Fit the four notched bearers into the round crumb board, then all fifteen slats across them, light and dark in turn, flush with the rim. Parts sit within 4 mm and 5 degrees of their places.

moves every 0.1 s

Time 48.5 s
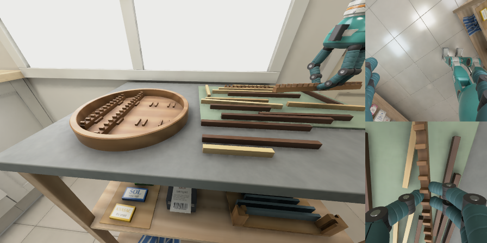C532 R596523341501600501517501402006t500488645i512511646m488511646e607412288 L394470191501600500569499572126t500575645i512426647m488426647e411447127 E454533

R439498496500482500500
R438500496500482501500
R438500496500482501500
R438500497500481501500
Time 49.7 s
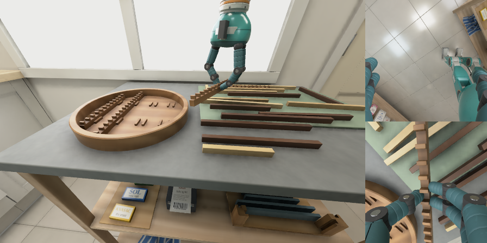C532 R523523338499600501580501440005t500488644i512511646m488511646e600460326 L394470191500600500569499572126t500575645i512426647m488426647e410446127 E454533

R443500499500483500500e446554530
R440501499500482500500
R438501499500481500500t500511495i500489496m500490496e436526518
R438505499500481500500e438512513
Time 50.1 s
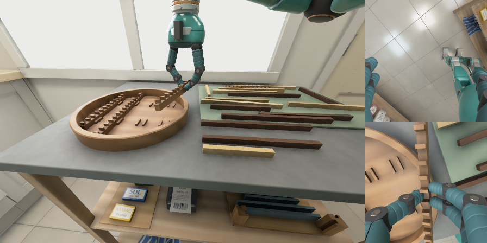C532 R498524338500600500593500464005t500488644i512511646m488511646e575478336 L394470191500600500569500572126t500575645i512426647m488426647e411447127 E454533

R439509500500481500500e440509508
R442514500500481501500
R453515500501484501500
R467512500501489501500
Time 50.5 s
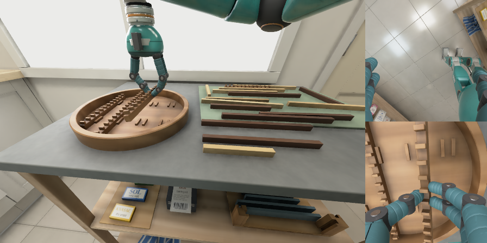C532 R477528337500600500599500487005t500488644i512511647m488511646e551482338 L394470191501600500569500572126t500575645i512426647m488426647e411446127 E454533

R483508500500494501500
R494504500
hold
hold
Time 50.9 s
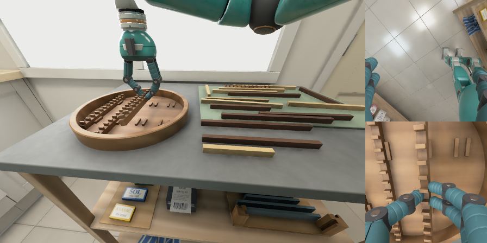C532 R472530337500600500600500492005t500488644i512511647m488511646e546484337 L394470191501600500569499572126t500575645i512426647m488426647e411446127 E454533

R500501499501500501500
R501507499502500505500
R502513499502501510500
R503516499501501510500
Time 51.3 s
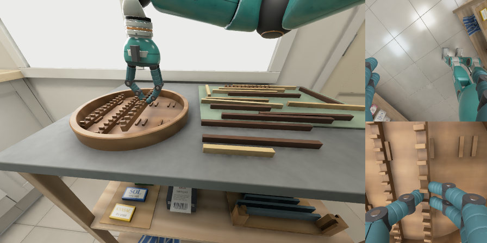C532 R472534337490599503599510491005t500488644i512511647m488511646e551486337 L394470191501600500569499572126t500575645i512426647m488426647e411446127 E454533

R502516499501500508500
R501515499501500505500
R500512500500500502500
R502507500
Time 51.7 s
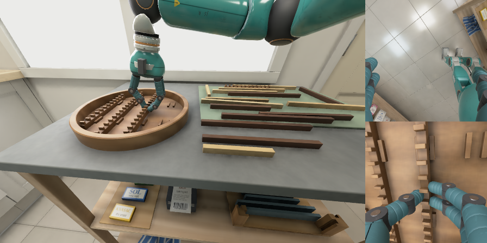C532 R473540337484599503598516491005t500488644i512511647m488511646e556489336 L394470191501600500569499572126t500575645i512426647m488426647e411446127 E454533

R503503500500500499500
R500502500499500493500
R498503500499500488500
R498503500499500491500
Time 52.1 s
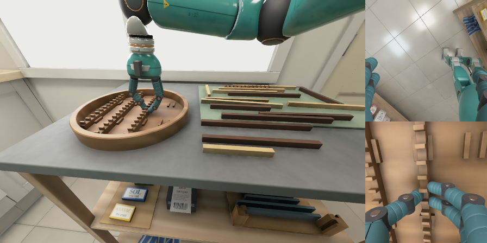C532 R472541337495600502599505491005t500488645i512510646m488510646e551489336 L394470191501600500569499572126t500575645i512426647m488426647e411446127 E454533

R499502500500500496500
hold
hold
hold
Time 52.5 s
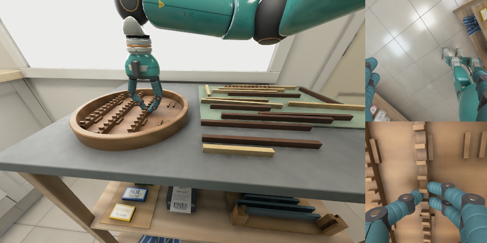C532 R472541337496600502600504491005t500488645i512510646m488510646e549489336 L394470191501600500569499572126t500575645i512426647m488426647e411446127 E454533

Rt500509496i500493497m500494497
Rt500503499i500498499m500498499
R501499500t500499500i500501500m500501500
R501496500t500498500i500502500m500502500
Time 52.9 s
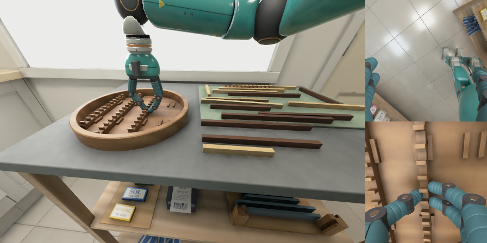C532 R473541337497600502600504491008t500486645i512511647m488511646e549489336 L394470191501600500569499572126t500575645i512426647m488426647e411446127 E454533

R501488501t500497500i500503500m500503500
R502478502t500496500i500504500m500504500
R513469510500500497500t500488500i500514500m500513500
R525466520499500495500t500484501i500518500m500517501
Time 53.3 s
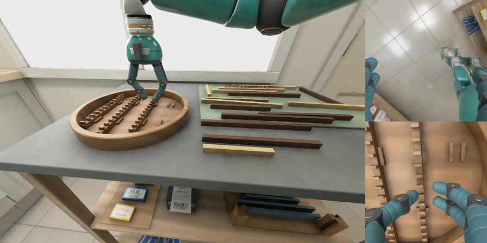C532 R477530340499600502600501491024t500478645i512519647m488519646e550484337 L394470191501600500569499572126t500575645i512426647m488426647e411446127 E454533

R537476529498500493500m500515501
R544489533499500493500t500493500e527480503
R547498536499500493500e529479501
R547499537499500493500
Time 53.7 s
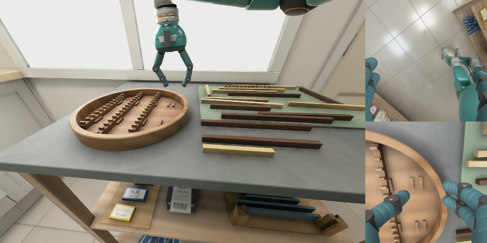C532 R495526355509600501599491491045t500468645i512531647m488530647e561475339 L394470191501600500569499572126t500575645i512426647m488426647e411447127 E454533

R547500536499500493500
R547502535499500492500
R547500537500500492500
R547500537500500493500
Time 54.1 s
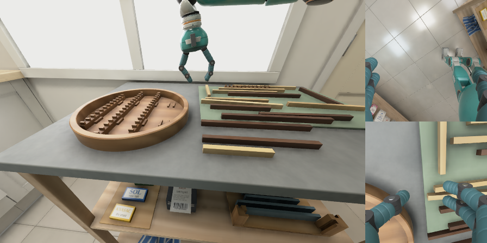C532 R516526371520598499598480492046t500468645i512531647m488531647e570471338 L394471191501600500569499572126t500575645i512426647m488426647e411447127 E454533

R547502536499500493500
R547504536499500492500
R546508535500500492500
R542510533500500493500
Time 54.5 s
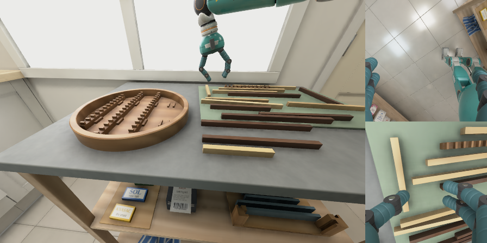C532 R537529386531595498595469492046t500468645i512531647m488531647e574470337 L394470191501600500569499572126t500575645i512426647m488426647e411447127 E454533

R533509525500499495500
R521507516500499497500
R510504508
R503502502
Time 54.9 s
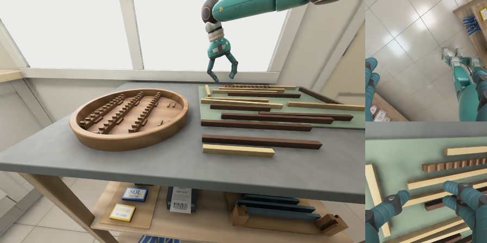C532 R545531393535594497594465493046t500468645i512531647m488531647e573471337 L394470191501600500569499572126t500575645i512426647m488426647e411447127 E454533

hold
hold
R498509500
R498518499
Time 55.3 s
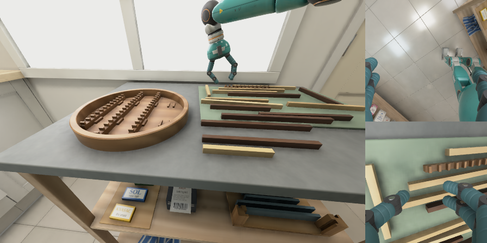C532 R544534393535594498594465493046t500468645i512531647m488531647e573472337 L394470191501600500569499572126t500575645i512426647m488426647e411447127 E454533

R499520499
R500515500
R502509500
R505504499
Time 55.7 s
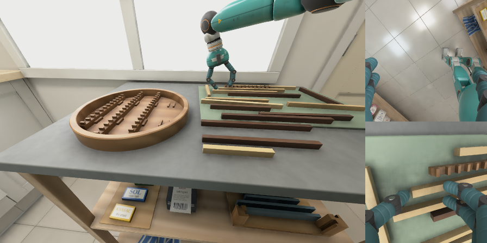C532 R545539392535594498593465492046t500468645i512531647m488531647e572474337 L394470191501600500569499572126t500575645i512426647m488426647e411447127 E454533

R508500499
R512500499
R517500499
R521500499
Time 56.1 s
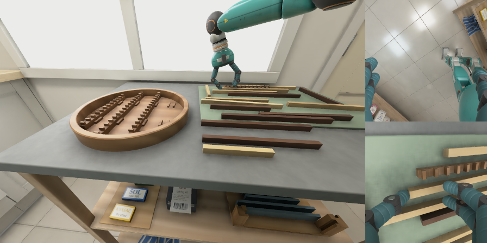C532 R551539392535594498593465493046t500468645i512531647m488531647e577473336 L394470191501600500569499572126t500575645i512426647m488426647e411447127 E454533

R523499499
R523500498
R523500498
R522500499
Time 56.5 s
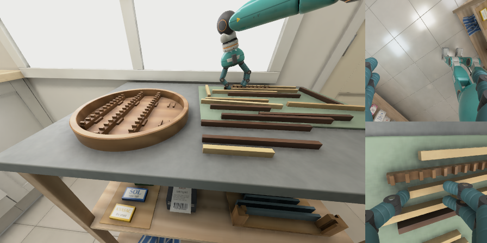C532 R561539391535594498593465493046t500468645i512531647m488531647e584471334 L394470191501600500569499572126t500575645i512426647m488426647e411447127 E454533

R518500499
R513500499
R507498500
R501495500
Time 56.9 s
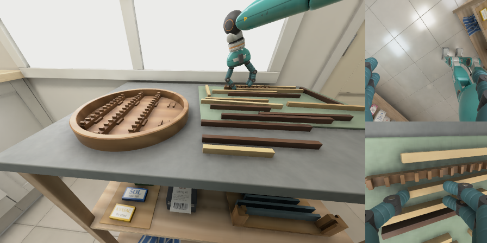C532 R566539391535594498593465493046t500468645i512531647m488531647e588469333 L394470191501600500569499572126t500575645i512426647m488426647e411447127 E454533

R498490500
R497484500
R498482500
R500484500
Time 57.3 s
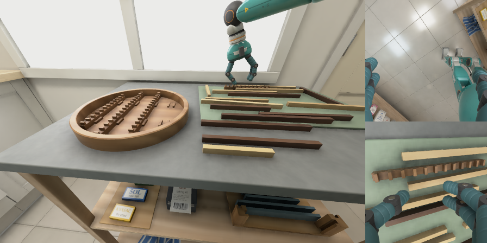C532 R565532391535594498593465492046t500468645i512531647m488531647e588467333 L394470191501600500569499572126t500575645i512426647m488426647e411447127 E454533

R500491500
hold
hold
R503500500500506500500
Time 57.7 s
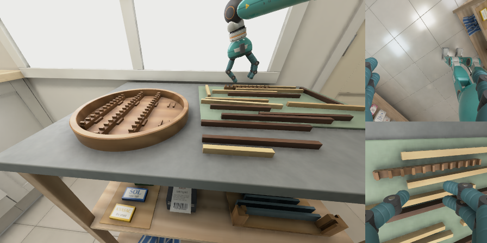C532 R565531391535594498593465492046t500468645i512531647m488531647e588466333 L394471191501600500569499572126t500575645i512426647m488426647e411447127 E454533

R507500500500513500500
R512501500500521500500
R516501500500528501500
R518501500501533501500
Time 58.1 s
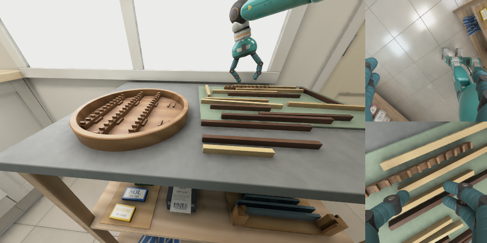C532 R569531391532594488587466465046t500468645i512531647m488531647e587467333 L394471191501600500569499572126t500575645i512426647m488426647e411447127 E454533

R519500500501534501500
R519501500501533501500
R519501500501533501500
R520500499501533500500
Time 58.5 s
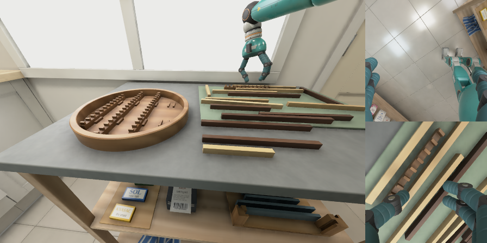C532 R579531391519595474555468423046t500468645i512531647m488531647e586469333 L394470191501600500569499572126t500575645i512426647m488426647e411447127 E454533

R520500499501533500500
R520500499501533500500
R519501499501534500500
R519500499501534500500
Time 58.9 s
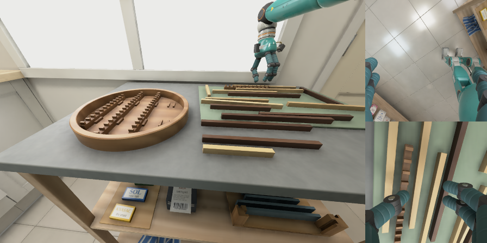C532 R587532390504595470510470405046t500468645i512531647m488531647e587470333 L394470191501600500569499572126t500575645i512426647m488426647e411447127 E454533

R520500499501533500500
R520501499501533500500
R519501499502533500500
R519500499502533499500
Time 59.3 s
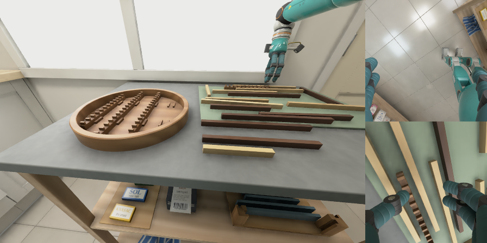C532 R595532390489596474463472411046t500468645i512531647m488531647e591470332 L394470191501600500569499572126t500575645i512426647m488426647e411447127 E454533

R518500498501531499500
R513500498500524500500
R509500499500516500500
R504500500500508500500
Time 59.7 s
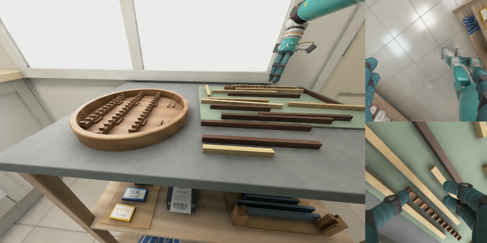C532 R600532389482596479437472428046t500468645i512531647m488531647e597469329 L394471191501600500569499572126t500575645i512426647m488426647e411447127 E454533

R501500500
hold
hold
R500510500
R500518501
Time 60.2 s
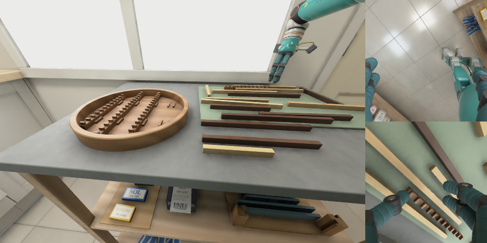C532 R600533390482596479437472428046t500468645i512531647m488531647e597470329 L394471191501600500569499572126t500575645i512426647m488426647e411447127 E454533

R501520501
R500515501
R498509500
R496504500
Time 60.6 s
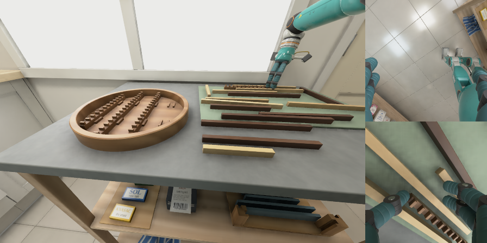C532 R600540390482596479437472428046t500468645i512531647m488531647e595474330 L394470191501600500569499572126t500575645i512426647m488426647e411447127 E454533

R493501500
R489500501
R485500502
R482500502
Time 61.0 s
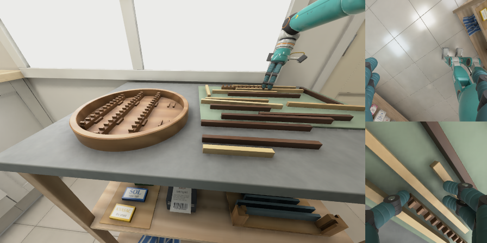C532 R595540390482596479437472428046t500468645i512531647m488531647e596473329 L394470191501600500569499572126t500575645i512426647m488426647e411447127 E454533

R480499502
R479499502
R479500502
R481500501
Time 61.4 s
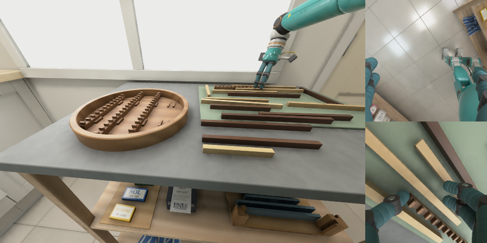C532 R588540391482596479437472428046t500468645i512531647m488531647e596472329 L394470191501600500569499572126t500575645i512426647m488426647e411447127 E454533

R484500501
R488500501
R494499501
R500496500
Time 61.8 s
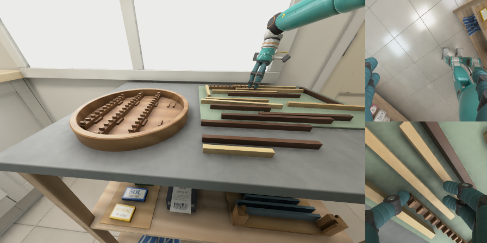C532 R581540391482596479437472428046t500468645i512531647m488531647e595472330 L394471191501600500569499572126t500575645i512426647m488426647e411447127 E454533

R502489500
R503484500
R502482500
R501484500
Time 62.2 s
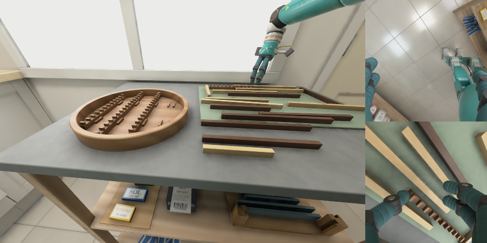C532 R582534391482596479437472428046t500468645i512531647m488531647e596469329 L394470191501600500569499572126t500575645i512426647m488426647e411447127 E454533

R499491500
hold
hold
hold
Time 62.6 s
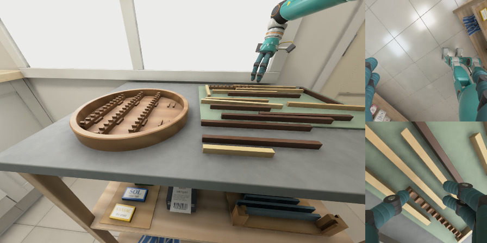C532 R582532391482596479437472428046t500468645i512531647m488531647e596468329 L394471191501600500569499572126t500575645i512426647m488426647e411447127 E454533

R493499502502495498500t500508500i500492500m500491500
R483499504505489497500t500512500i500488500m500488500
R470500508508480495500t500512500i500488500m500488500
R460500511510473494500t500503499i500498499m500497499
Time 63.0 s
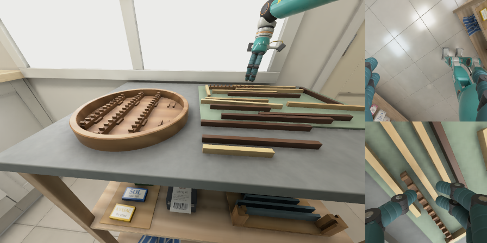C532 R575531393489598483449480417026t500478645i512521647m488521647e595467330 L394470191501600500569499572126t500575645i512426647m488426647e411447127 E454533

R455500512512470495500t500507498i500494498m500494498
R457500511512470496500t500502500i500498500m500498500
R467500508510477497500t500507499i500494499m500494499
R478500506507485499500t500509497i500492498m500492498
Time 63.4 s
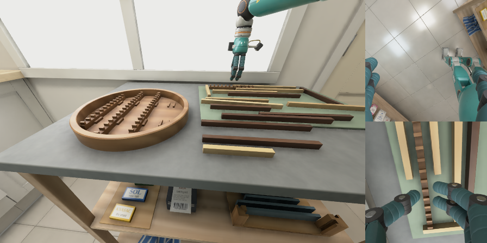C532 R557531398500600499489499401014t500484644i512516646m488515646e590467332 L394471191501600500569499572126t500575645i512426647m488426647e411447127 E454533

R490500503503493500500t500500501i500500501m500500501
R497501500t500495502m500503501
hold
R500500500t500497501
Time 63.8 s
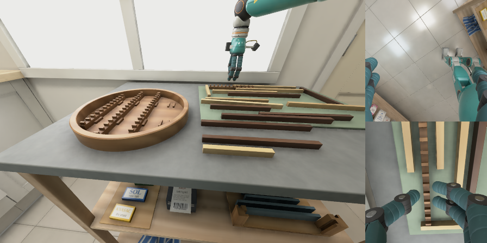C532 R555531398500600501493501400017t500482645i512517647m488516646e590467332 L394470191501600500569499572126t500575645i512426647m488426647e411447127 E454533

R500501500
R500509500
R500517500
R501521500
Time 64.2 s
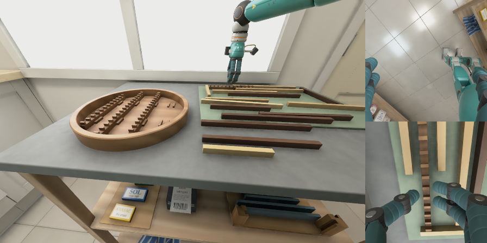C532 R555536398500600500492500400018t500482645i512517647m488517646e589469332 L394471191501600500569499572126t500575645i512426647m488426647e411447127 E454533

R501519500
R500515500
R500510500
hold
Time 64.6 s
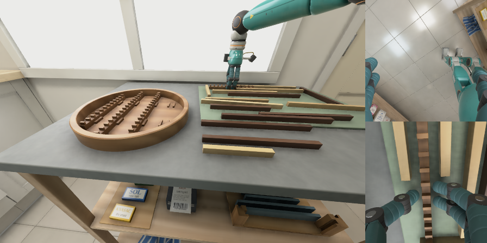C532 R555542398500600500492500400018t500482646i512517647m488517646e589472332 L394470191501600500569499572126t500575645i512426647m488426647e411447127 E454533

R500501500
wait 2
Rt500505500i500495500m500496500
hold
Rt500505500i500495500m500496500
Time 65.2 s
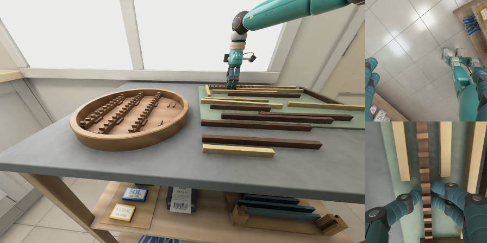C532 R555542399500600501492501400011t500486646i512513647m488514646e589472332 L394470191501600500569499572126t500575645i512426647m488426647e411447127 E454533

Rt500505500i500494500m500496500
Rt500501500i500499500m500496500
Rt500504498i500497498m500498499
Rt500509496i500493497m500495498
Rt500514493i500489495m500491496
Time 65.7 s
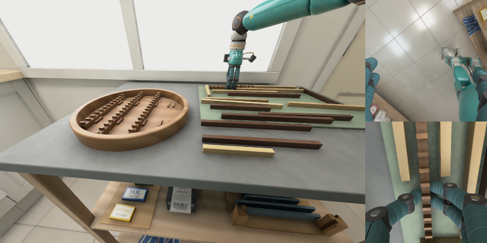C532 R555542399500600501492501400008t500487646i512512647m488513647e589472332 L394471191501600500569499572126t500575645i512426647m488426647e411447127 E454533

R500499500t500514494m500490496
R500497500i500488495
R500492500
R500485500m500489496
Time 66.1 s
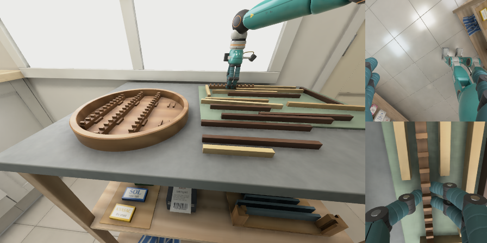C532 R555541399500600501492501400007t500488645i512512647m488512646e589471332 L394470191501600500569499572126t500575645i512426647m488426647e411447127 E454533

R496474496500495500500
R487461488500487500500
R475461477500479500500
R463474465500474500500
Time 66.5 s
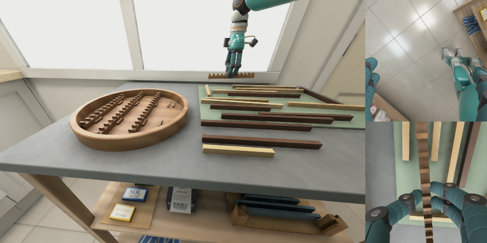C532 R549526393500600501510501401007t500488645i512512647m488512646e592464331 L394470191501600500569499572126t500575645i512426647m488426647e411447127 E454533

R456490458499471500500
R454497457499471500500
R453500456499471500500
R453500456499470501500
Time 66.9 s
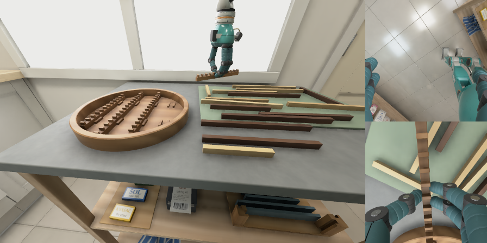C532 R530524375500600501551501414007t500488645i512512647m488512646e591463331 L394471191501600500569499572126t500575645i512426647m488426647e411447127 E454533

R454500456499470501500
R453500456500471500500
R454502456500471500500
R454504456499471500500
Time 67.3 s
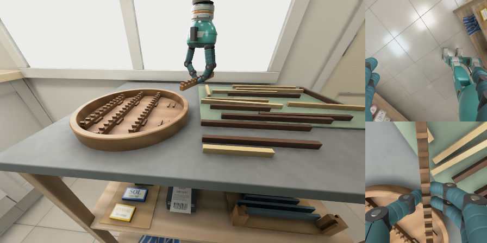C532 R510524355500600501583501445007t500488645i512512647m488512646e582468335 L394470191501600500569500572126t500575645i512426647m488426647e411447127 E454533

R455507458499472500500
R455512459499472501500
R462515465500475501500
R474513475500482500500
